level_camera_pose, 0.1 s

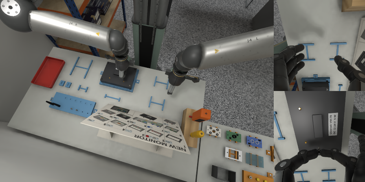R -82 693 374, 1 100 0, 26 0 96, 3, tips 0 -12 129, 23 89 139, 0 9 131, -23 95 136. L 171 660 276, 1 100 1, -37 1 -93, 69, tips 0 44 145, 23 -43 147, 0 -43 147, -23 -43 147. Base. Camera 789, -2 94 35, 100 2 0
R480673344501600500526500596003t500500500i500500500m500500500r500500500 L543665319501600501463501407069t500500500i500500500m500500500r500500500 B500500500

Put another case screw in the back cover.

R489674351501600500526500596000t500503498m500495498
